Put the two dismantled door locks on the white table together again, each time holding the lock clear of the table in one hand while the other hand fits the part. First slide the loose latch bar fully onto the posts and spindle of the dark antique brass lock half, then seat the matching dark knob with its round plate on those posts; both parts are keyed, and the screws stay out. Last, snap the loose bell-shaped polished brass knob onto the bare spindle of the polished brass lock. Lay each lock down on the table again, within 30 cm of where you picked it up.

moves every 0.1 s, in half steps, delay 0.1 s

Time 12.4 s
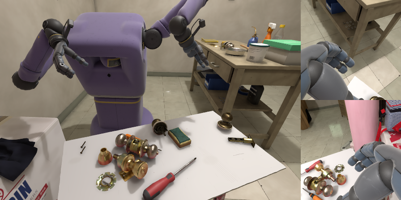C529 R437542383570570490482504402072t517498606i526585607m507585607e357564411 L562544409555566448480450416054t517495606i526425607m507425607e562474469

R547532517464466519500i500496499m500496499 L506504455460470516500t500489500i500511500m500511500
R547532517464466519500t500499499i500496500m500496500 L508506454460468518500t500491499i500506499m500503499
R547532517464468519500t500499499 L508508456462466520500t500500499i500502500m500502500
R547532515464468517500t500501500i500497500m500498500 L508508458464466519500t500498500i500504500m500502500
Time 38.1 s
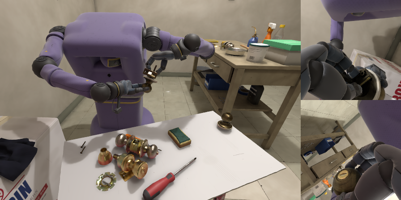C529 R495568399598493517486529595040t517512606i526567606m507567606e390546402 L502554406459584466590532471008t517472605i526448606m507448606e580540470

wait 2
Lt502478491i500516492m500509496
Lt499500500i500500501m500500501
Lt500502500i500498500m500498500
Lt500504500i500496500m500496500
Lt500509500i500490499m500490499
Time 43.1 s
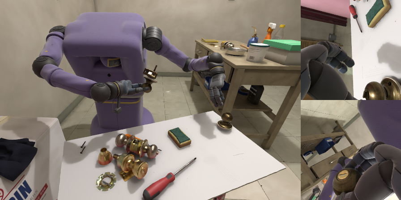C529 R495567400598493517486528595040t516512606i526567606m507567606e390546402 L579581395542584464556507582066t517500605i526419607m507419607e563568496

L520542483500500498500
R498496502 L527556476
L529556476
L525548480e507502479
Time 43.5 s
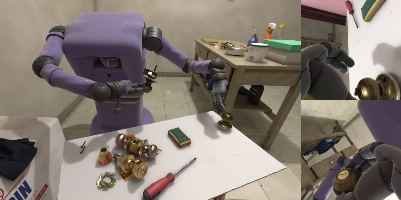C529 R495567400598493517486528595040t516512606i526567606m507567606e390546402 L584591391542583465556507583066t517500605i526419607m507419607e563570493

L518536485
L509518493
hold
hold
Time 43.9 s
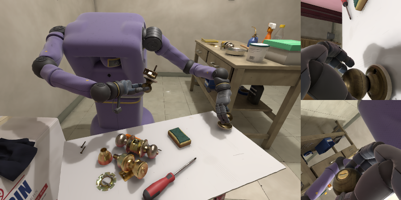C529 R495567400598493517486528595040t516512606i526567606m507567606e390546402 L588598388542583464556507583066t517500605i526419607m507419607e564570491

hold
Lt500487500i500512500m500512500
hold
Lt500487500i500512500m500512500
Lt500489500i500512500m500512500
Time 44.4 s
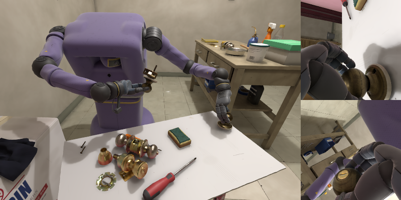C529 R495567400598493517486528595040t516512606i526567606m507567606e390546402 L588598388542583464556507583045t517490605i526430607m507430607e564570491

Lt500501500i500504500m500501500
Lt501483498i500511497m500505499
Lt503464490i500521492m500511496
Lt505452482i500530487m500516495
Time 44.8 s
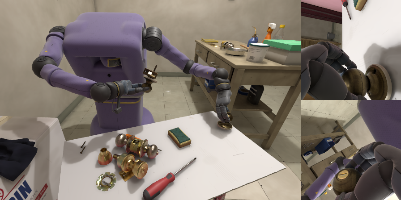C529 R495567400598493517486528595040t516512606i526567606m507567606e390546402 L588598388542583465556507583041t517489606i526432607m507432607e564570491

L500480502t504455482m500516495
L500452502t505454481i500533486m500519495
L494428503498504500500
L485416508496510501500t504454480
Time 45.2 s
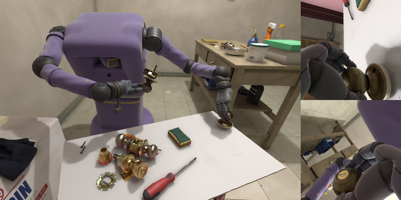C529 R495567400598493517486528595040t516512606i526567606m507567606e390546402 L588592388542583464556507582039t517487606i526432607m507432607e566568491

L466414519490520499500
L446420532486532500500
L433426540482542501500
L429430541480548501500
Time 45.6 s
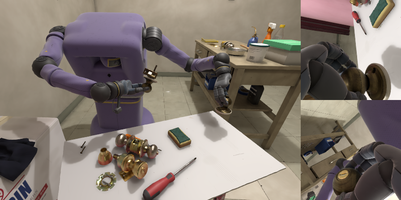C529 R495567400598493517486528595040t516512606i526567606m507567606e390546402 L579575393534580451570513570039t517487606i526432607m507432607e564568495

L427430539480548501500
L427430539480548503500
L427430539478548503500
L429430539478548501500
